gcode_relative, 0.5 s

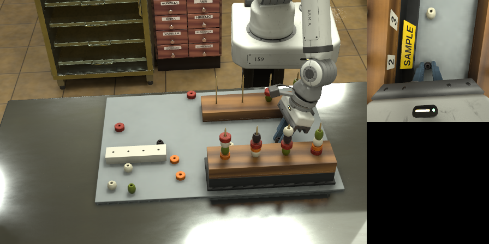R 567 -6 927, 10 -36 -93, -96 -27 0, 18. Camera 1651 -162 1930, -75 -7 -65, -6 100 -4

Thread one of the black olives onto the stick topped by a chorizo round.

G91 G1 X-39.6 Y4.6 Z52.2 A0.0 B0.1 C5.7 S16.4
